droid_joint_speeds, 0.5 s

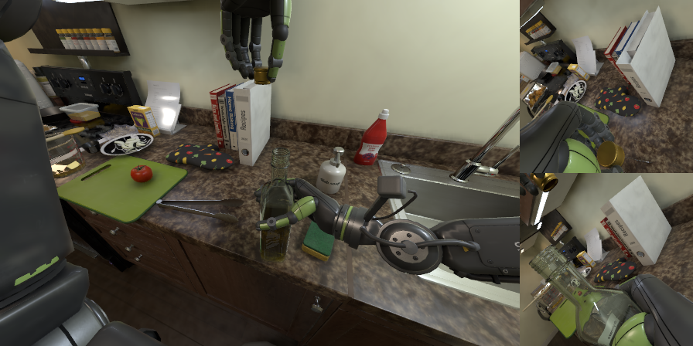R joints 120 33 -122 135 -30 -25 -143, 320 104 168, -35 91 -23, 93 36 2, 55, tips 15 -2 124, 21 69 126, 4 68 125, -12 71 122, -27 87 110. L joints 154 15 -113 74 111 -115 96, 424 141 378, 0 -1 -100, -57 -82 1, 28, tips 15 -24 124, 21 -67 126, 4 -66 125, -12 -61 122, -28 -63 110. Torso joints 356. Head 20 38. Camera 103 29 422, 74 27 -62, 34 -94 0

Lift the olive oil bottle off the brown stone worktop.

[0.00, 0.00, 0.00, 0.00, 0.00, 0.00, 0.00, 0.77, 0.003, 0.055, 0.000, -0.002, -0.021, -0.006, 0.000, -0.012, -0.005, -0.002, -0.008, -0.002, 0.001, -0.003, 0.001, 0.00, 0.00, 0.00, 0.00, 0.00, 0.00, 0.00, 0.75, 0.000, 0.000, 0.000, 0.000, 0.000, 0.000, 0.000, 0.000, 0.000, 0.000, 0.000, 0.000, 0.000, 0.000, 0.000, 0.000, 0.00, 0.00]
